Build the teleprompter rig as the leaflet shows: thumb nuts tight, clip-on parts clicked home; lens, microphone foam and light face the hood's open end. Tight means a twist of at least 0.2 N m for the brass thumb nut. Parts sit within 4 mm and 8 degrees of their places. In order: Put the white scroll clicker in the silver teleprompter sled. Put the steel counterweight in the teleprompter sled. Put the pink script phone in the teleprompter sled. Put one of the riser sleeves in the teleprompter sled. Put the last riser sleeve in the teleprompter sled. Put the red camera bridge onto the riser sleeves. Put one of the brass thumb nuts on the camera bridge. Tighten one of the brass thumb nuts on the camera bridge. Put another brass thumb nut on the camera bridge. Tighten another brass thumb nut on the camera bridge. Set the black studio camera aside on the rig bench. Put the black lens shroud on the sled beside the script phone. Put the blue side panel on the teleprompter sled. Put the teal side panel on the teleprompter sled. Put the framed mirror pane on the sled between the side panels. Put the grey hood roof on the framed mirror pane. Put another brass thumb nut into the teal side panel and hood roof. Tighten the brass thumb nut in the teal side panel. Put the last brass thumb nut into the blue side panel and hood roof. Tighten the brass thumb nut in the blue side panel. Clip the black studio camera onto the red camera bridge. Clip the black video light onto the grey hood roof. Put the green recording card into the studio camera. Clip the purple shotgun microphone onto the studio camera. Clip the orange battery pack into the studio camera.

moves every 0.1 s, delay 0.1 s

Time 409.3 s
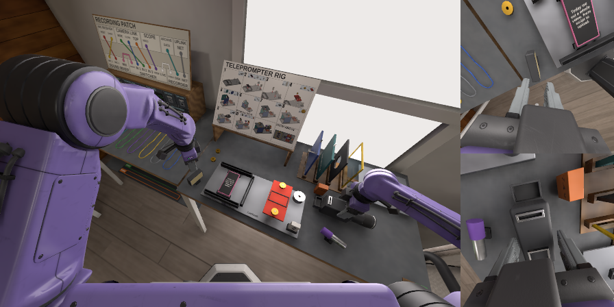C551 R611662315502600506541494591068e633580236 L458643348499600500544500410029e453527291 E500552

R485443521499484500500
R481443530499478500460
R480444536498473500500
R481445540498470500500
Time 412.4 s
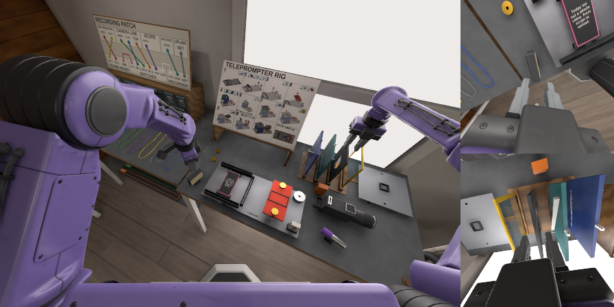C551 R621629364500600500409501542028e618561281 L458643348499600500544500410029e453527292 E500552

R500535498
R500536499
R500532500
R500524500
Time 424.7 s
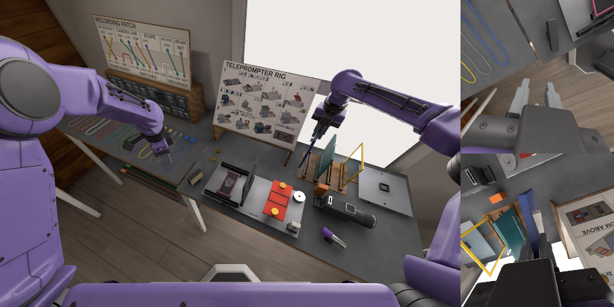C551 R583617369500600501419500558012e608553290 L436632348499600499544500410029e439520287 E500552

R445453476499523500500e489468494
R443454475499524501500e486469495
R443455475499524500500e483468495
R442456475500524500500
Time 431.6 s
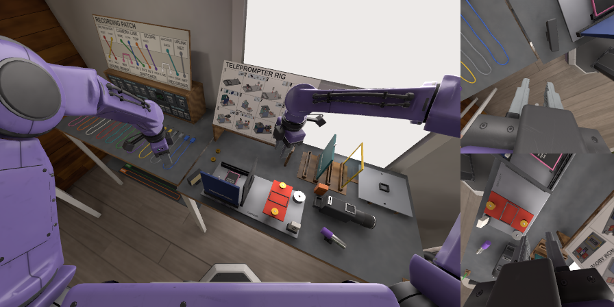C551 R550617349500600500464500593030e599534287 L436632348499600500544500410029e439520287 E500552

R568501523500475500500
R568502523500475500500
R568501523500475499500
R568501523500475499500e518523496
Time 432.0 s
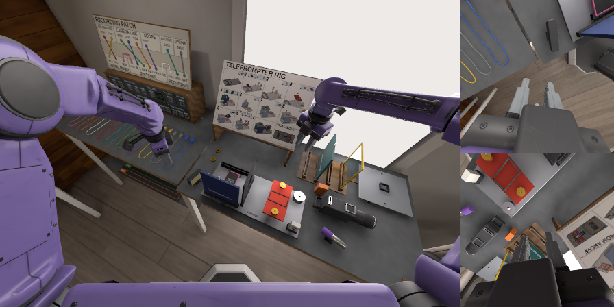C551 R569617355499600500442500581030e606539284 L436632348499600500544500410029e439520287 E500552

R568501524501475499500
R568502523501475499500
R568506523501475500500
R565510522500475500500
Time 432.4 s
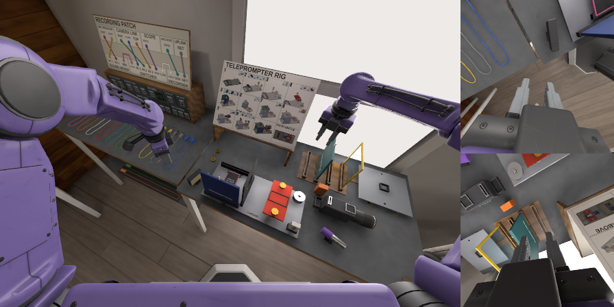C551 R591618363500600500422500562030e612547283 L436632348499600500544500410029e439520287 E500552

R553516518500480499500
R538520514501486499500
R521516508501492499500
R509510504
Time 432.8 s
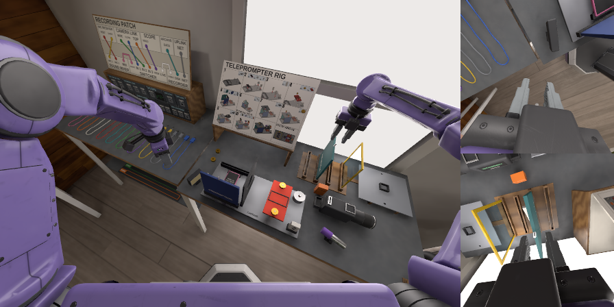C551 R608623369500600499410500544030e611553286 L436632348499600500544500410029e439520287 E500552

hold
hold
hold
hold
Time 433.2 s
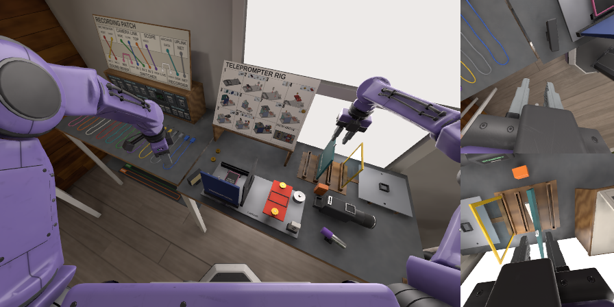C551 R609625370500600500409500542030e611555287 L436632348499600500544500410029e439520287 E500552

hold
R500515500
R500530499
R500543499
R500545500e499519505
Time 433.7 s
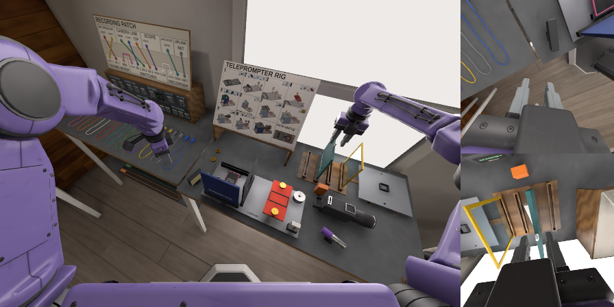C551 R609630370500600500409500542030e611556288 L436632348499600500544500410029e439520287 E500552

R500540500e500520504
R500532500e499515503
R500520499e500510502
R500511499e499503501
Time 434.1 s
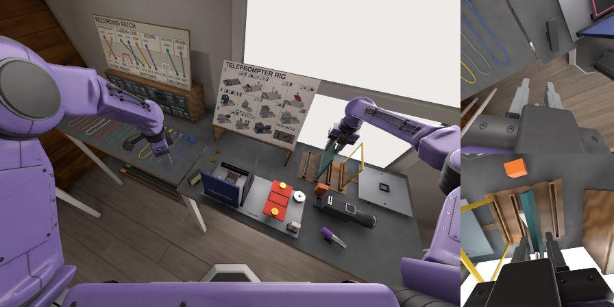C551 R609643369500600500409500542030e610562289 L436632348499600500544500410029e439520287 E500552

Re500502501
R500501500
hold
R500500500500500500470
hold
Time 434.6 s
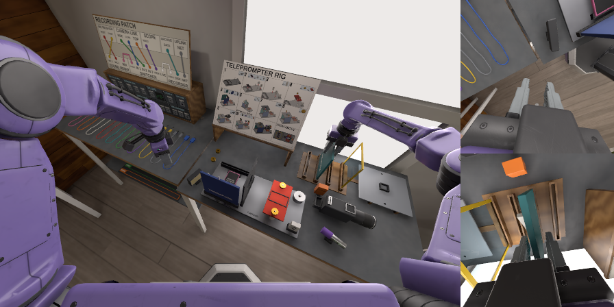C551 R609645369500600500409500542030e610563290 L436632348499600500544500410029e439520287 E500552

hold
hold
R500493500
R500481500
R496465500500502500500
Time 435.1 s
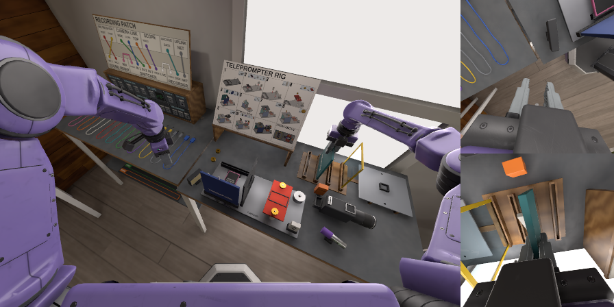C551 R609645369500600500409500542012e610563290 L436632348499600500544500410029e439520287 E500552

R487451499500505500500
R475445499500511500500
R462444498500516500500
R452448498500520500500
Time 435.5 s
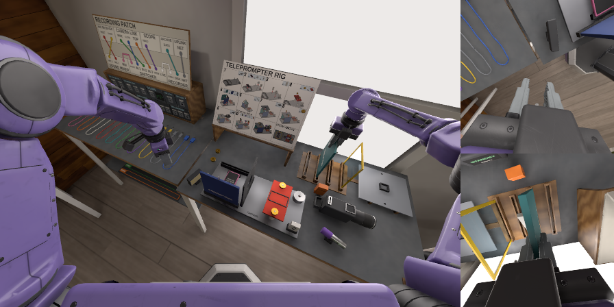C551 R606632369500600500411500546012e611557288 L436632348499600500544500410029e439520287 E500552

R447452498500522500500e488472500
R445456498500524500500e484473503
R444458498500524500500e481474504
R443461498500525500500
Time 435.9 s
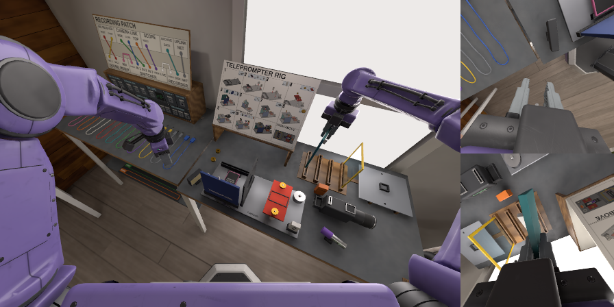C551 R590616369500600500424500565012e608547287 L436632348499600499544500410029e439520287 E500552

R443465498500525501500
R443470497499525501500
R443474497499524500500
R444479498500524500500
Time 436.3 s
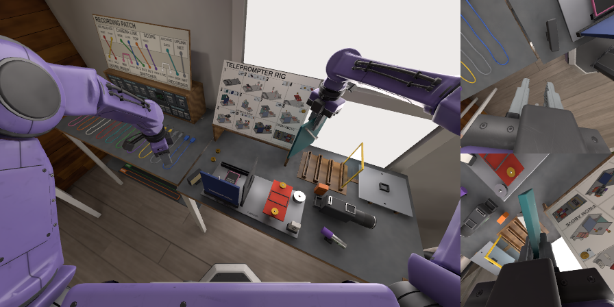C551 R572604368500600500446500584012e600538289 L436632348499600500544500410029e439520287 E500552

R444483498500524500500
R444486498500524500500e468486508
R444488497500524500500
R444488498500524500500
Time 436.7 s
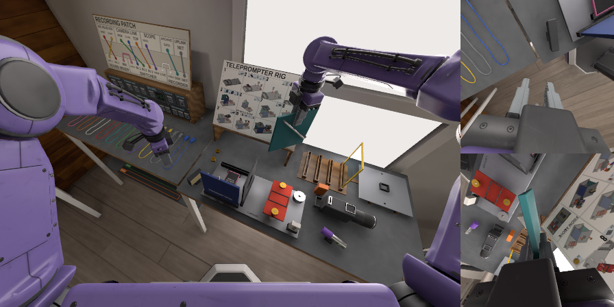C551 R554598367500600500470500595012e589532291 L436632348499600500544500410029e439520287 E500552

R444489498500524500500
R444489498500524501500
R444489498500524501500
R444490497500524500500
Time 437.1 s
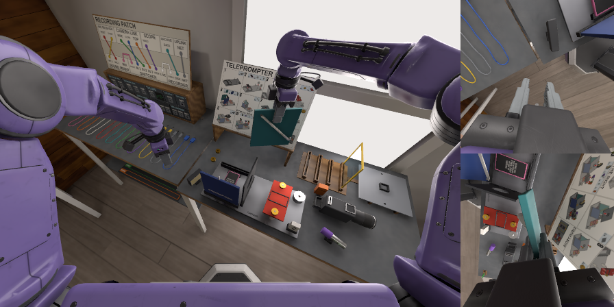C551 R536595366500600500497500600012e576528294 L436632348499600500544500410029e439520287 E500552

R444491497500524500500
R444495497501524500500
R444501498501524500500
R453517498500520500500
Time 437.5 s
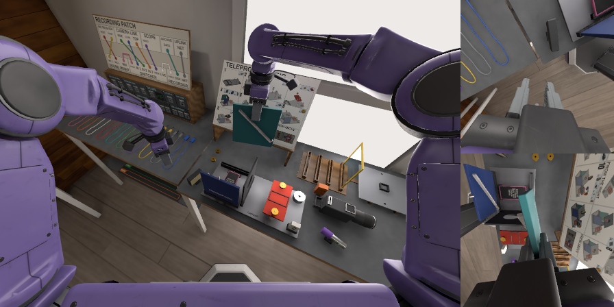C551 R518592365500600500524500597012e562527295 L436632348499600500544500410029e439520287 E500552

R469538499500513500500e479516510
R485556499
R496567500
R501570500
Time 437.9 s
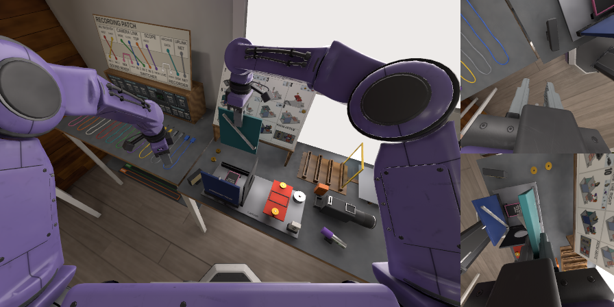C551 R506602365501600500541500591012e553531297 L436632348499600500544500410029e440520287 E500552

R502571499
R501564499
R501554499500500500500
R501538499
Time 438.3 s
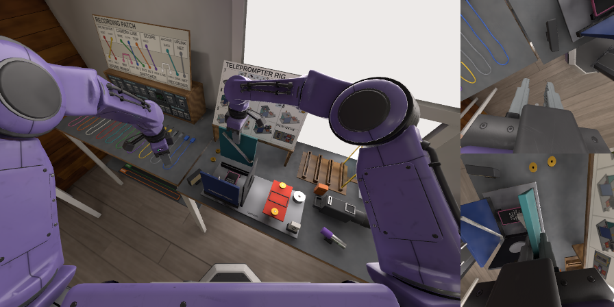C551 R505624365500600500542500591012e551539302 L436632348499600500544500410029e439520287 E500552

hold
R501508499
hold
hold
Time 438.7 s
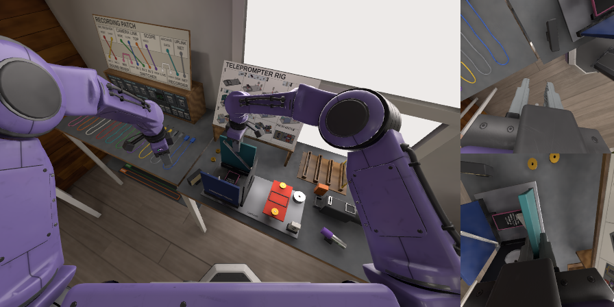C551 R506634365500600500542500591012e550543303 L436632348499600500544500410029e439520287 E500552

hold
R501503499
R501506499501500500500
R501508498
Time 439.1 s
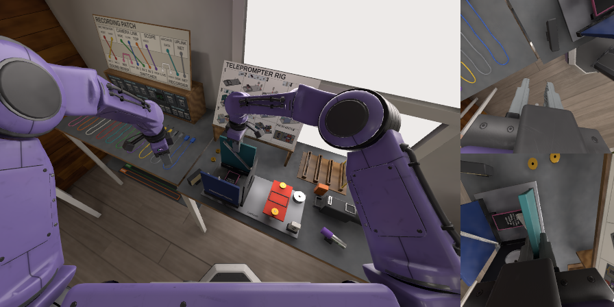C551 R506634365500600500542500591012e551544303 L436632348499600500544500410029e439520287 E500552

R501507499
R500506499
R500505500
R500504500
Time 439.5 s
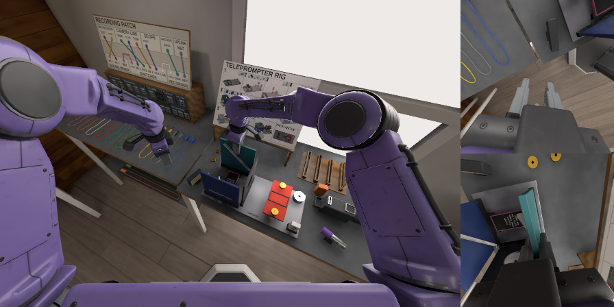C551 R506637364500600500542499591012e551544304 L436632348499600500544500410029e439520287 E500552

hold
hold
hold
hold
R500507500 L500490493
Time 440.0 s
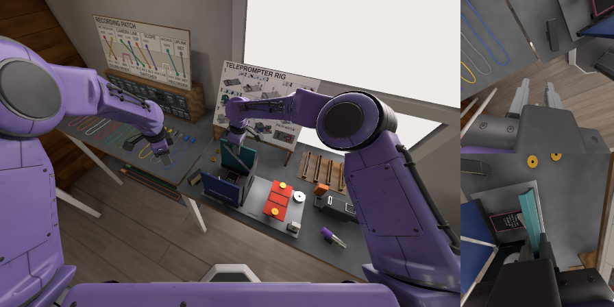C551 R506638364500600500542499591012e550545304 L436632348499600500544500410029e439520287 E500552

R500515500 L500479485
R500517500 L500469470
R500512500 L500465458e504468457
R500505500 L500474455
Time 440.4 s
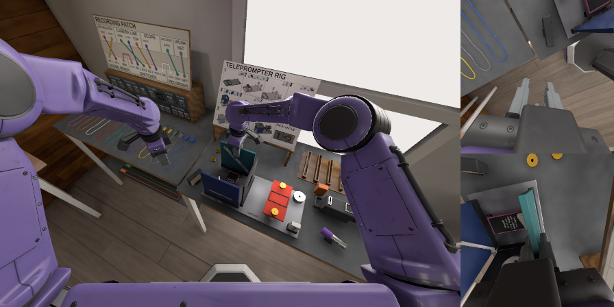C552 R506642364500600500542500591012e550547304 L436626343499600500544500410029e439515282 E500552

R500502500500500500514 L499486461
L500496475
L500500488
hold
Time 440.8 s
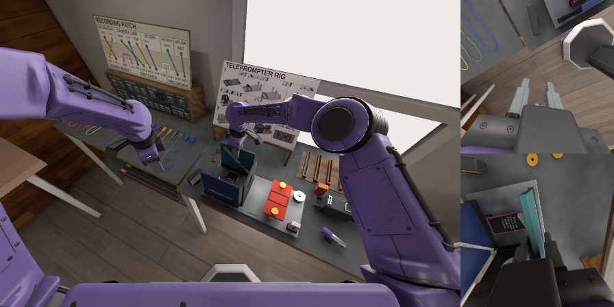C551 R506643365500600500542500591026e549548305 L436620332499600500544501410029e440508272 E500552

R500499500
R500488499
R500475499
R500457500e508479493
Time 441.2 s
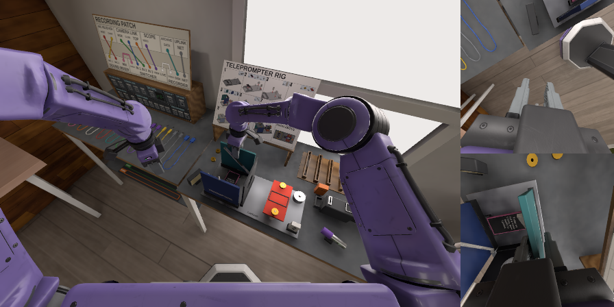C551 R506641364500600500542500591026e550547305 L436621331499600500544500410029e440507271 E500552

R500446500
R500447500
R500456499500500500500
R500472499
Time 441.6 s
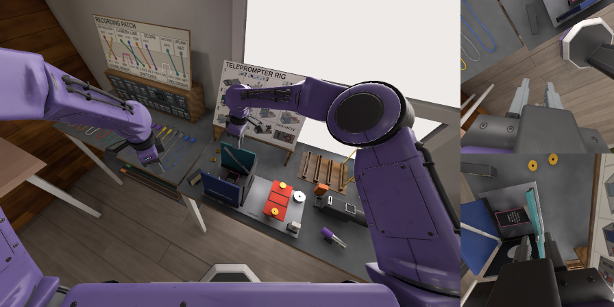C551 R506626365500600501542499591026e552540302 L436621331499600500544500410029e440507271 E500552

hold
hold
hold
hold
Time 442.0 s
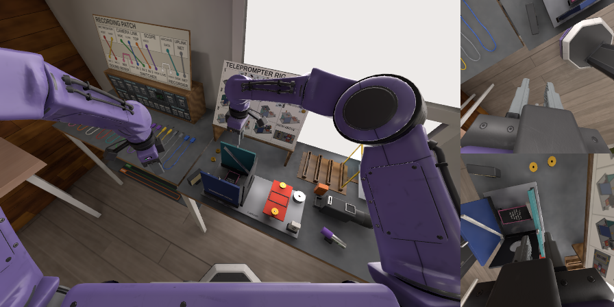C551 R506620364500600501542499591026e553537301 L436621331499600500544500410029e440507271 E500552

B501500498
B502500491
B505500481
R502501501 B507500470
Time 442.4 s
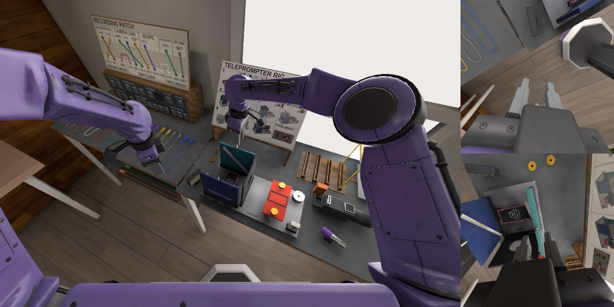C551 R506620364500600501542499591026e552537301 L436621331500600500544500410029e440507271 E500552

B510500459
R503501501 L502500502 B512499449
B515499441
R502500500 B516499435
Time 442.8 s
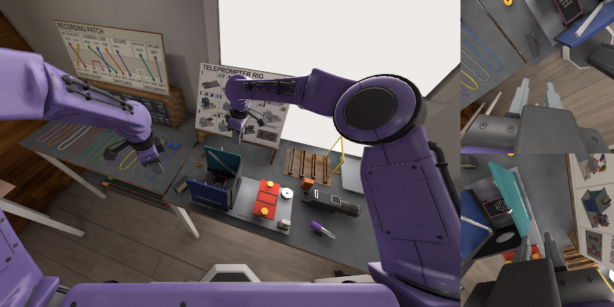C551 R506621364500600500542499591026e551537301 L436621331500600500544500410029e440507269 E500552

B518499429
L501500500 B519499422
B521498417
R502500500 B521498414
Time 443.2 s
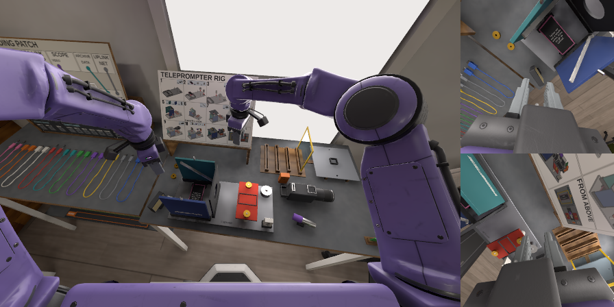C551 R506621364500600500542499591026e551537301 L436621331500600500544500410029e439507268 E500552

B522498414
B522498415
R500499499 B521498415
B520498417
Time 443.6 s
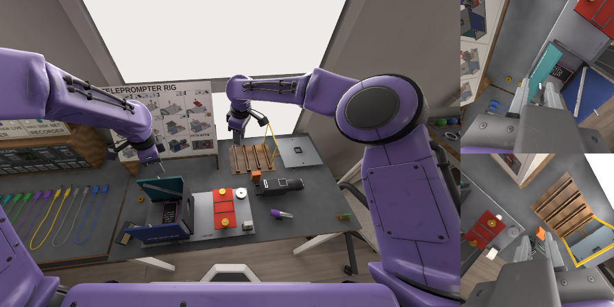C551 R507621364500600500542500591026e551537301 L436621331499600499544500410029e439507268 E500552

B519498422
B519498428
B517499435
B515499442
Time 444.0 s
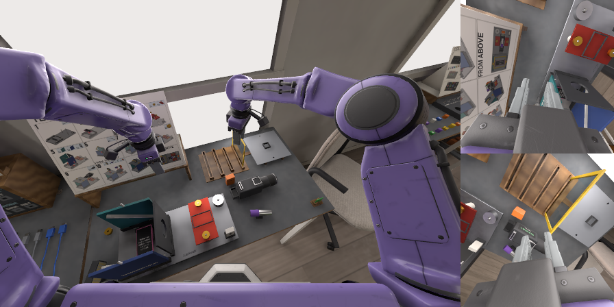C551 R506621364500600500542500591026e551537301 L436621331499600499544500410029e439507268 E500552

B512499450
R498499498 B510499459
L499499498 B508499470
R498499499 B506499480
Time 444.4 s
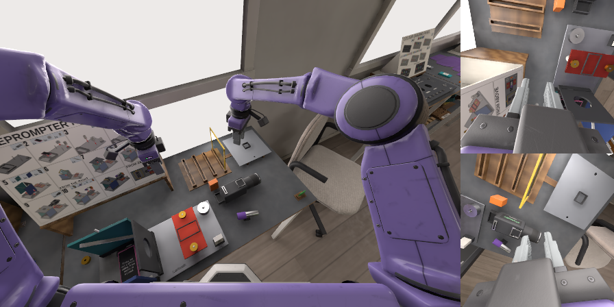C551 R506621364500600500542500591026e552537301 L436621331499600499544500410029e440507270 E500552

L498500499 B503500490
R498500500 L498500499
hold
R499499499
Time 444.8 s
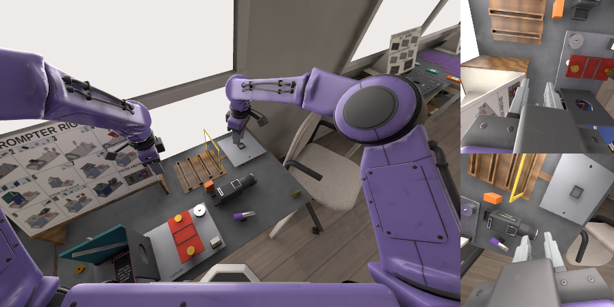C551 R506621364500600500542500591026e553537300 L436621331499600499544500410029e440507271 E500552

hold
hold
R507492500 L506494507500494500497
R515484500 L512489514500486500500
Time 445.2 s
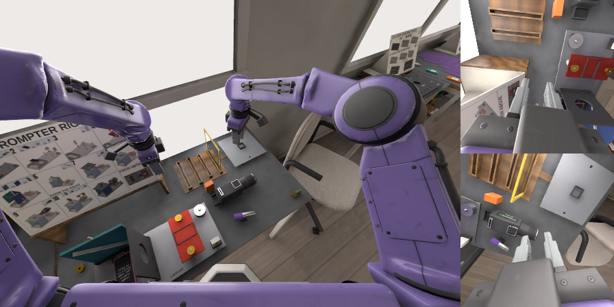C551 R506620364500600500542500591026e552537301 L436621331499600500544500410028e440507271 E500552

R529477500 L523487525500475500500
R542475499 L531491533500466500500
R553477500 L537497539500460500500e530519522
R558480500 L539502542500458500500e521522526
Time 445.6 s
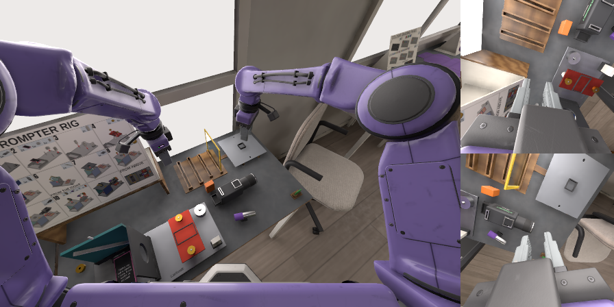C551 R515614365500600501542499591026e558533299 L443617339499600499567500426026e447509273 E500552

R559484500 L539505543500457500500e514524528
R559485500 L538507543501457500500e508526529
R559489500 L538507542501457500500e505528530
R558494500 L538507542501457500500e503530530
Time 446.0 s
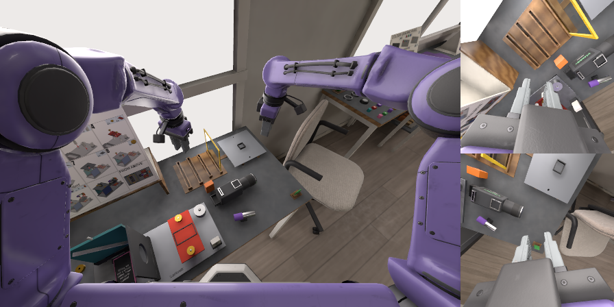C551 R534608365500600501542499591026e571527294 L455619353499600499594500465026e452517282 E500552

R549501499 L539507542501457500500e504534530
R537508500 L538509543501457500500e504538530
R521508500 L538512543501457500500e506546531
L535516542501458500500e506552530
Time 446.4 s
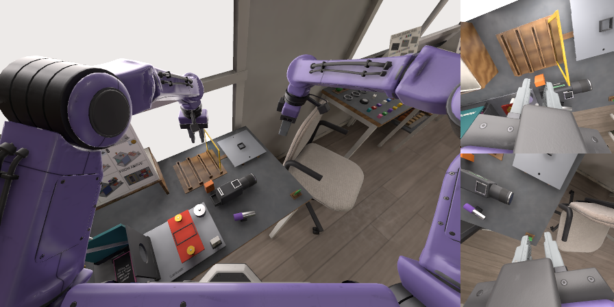C551 R549608365500600501542500591026e580527292 L467621367499600499599501512026e453528292 E500552

L529521534501465499500e507550525
L520524525502474499500e506542518
L512518514
L505510506501493500500
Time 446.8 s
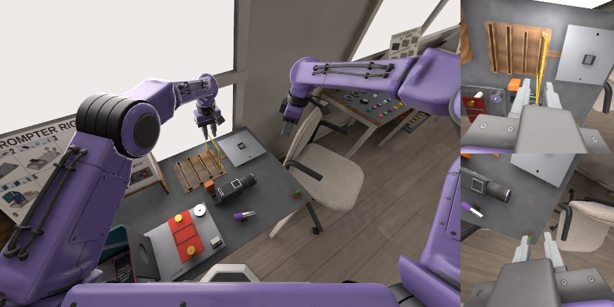C551 R551609365500600500542500591026e582527291 L476627377500600499588500548026e456543300 E500552

L501503502501498500500
hold
hold
R500500500
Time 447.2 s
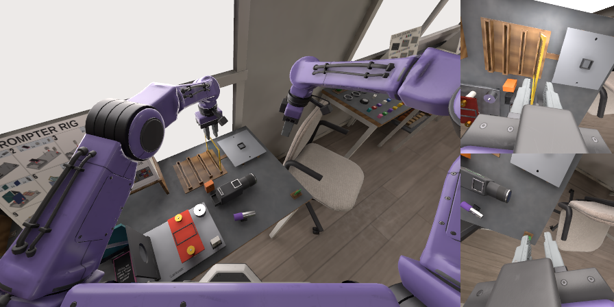C551 R551609365500600500542500591026e582527291 L477629378500600500586500551026e456547302 E500552

hold
L500502500
L499511501
L498523502500499500500
L498531502
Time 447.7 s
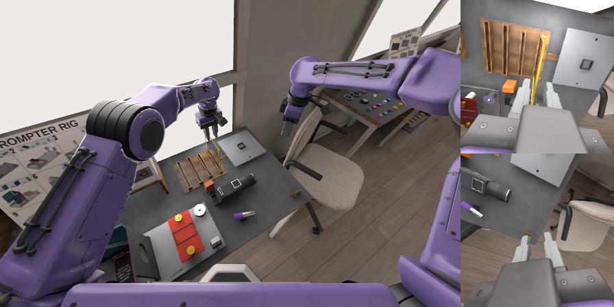C551 R551609365500600500542500591026e582527291 L477630379500600500586500551026e456547302 E500552

L498534502
L499530501
L499524500
L500515499
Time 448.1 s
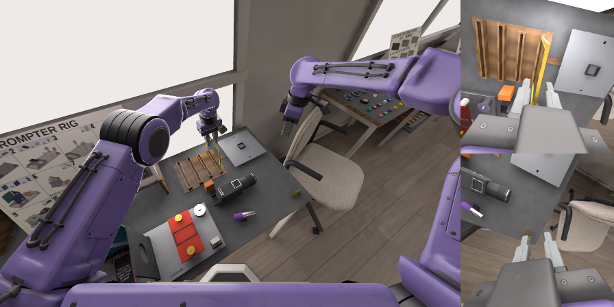C551 R551609365500600500542500591026e582527291 L476641379500600500586500552026e456554304 E500552

L500508500
hold
hold
hold
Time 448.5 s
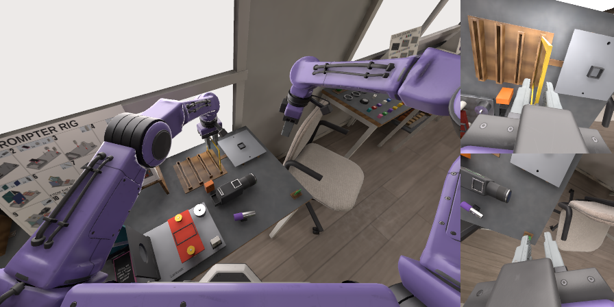C551 R551609365500600500542500591026e582527291 L476644379500600500586500552026e457556304 E500552

L500500500500500500474
hold
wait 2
L500498499
L500487499
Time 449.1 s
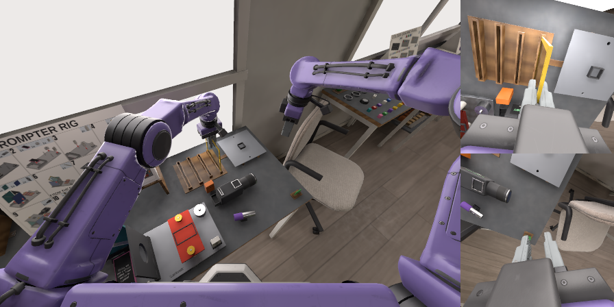C551 R551609365500600500542500591026e582527291 L476644379500600500586500552008e457556304 E500552

L500472499
L504454493
L508442486e497455486
L515437475e495446480
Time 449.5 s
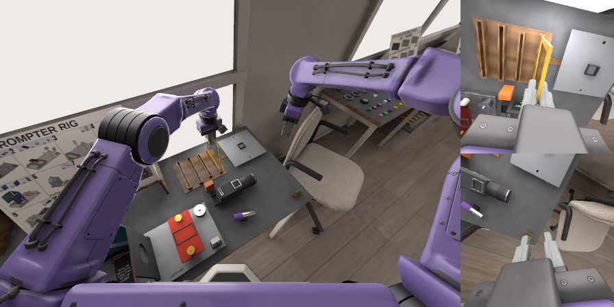C552 R551609365500600500542500591026e582527291 L477637378500600500586500552008e457551303 E500552

L521437467e494445475
L525439461e499447470
L527441458e501451467
L528443456e498456467
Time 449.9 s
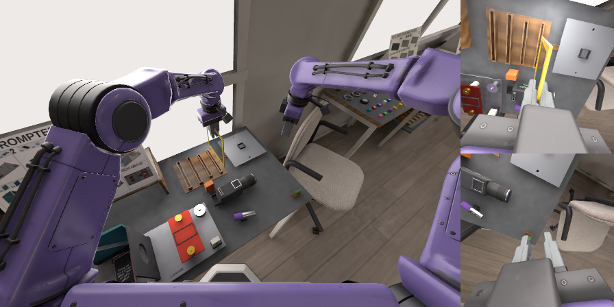C551 R551609365500600500542500591026e582528291 L482618370500600501585499552007e456534295 E500552

L529444455499501501500e497461467
L529446454
L529450454e499470467
L526462459e496477474
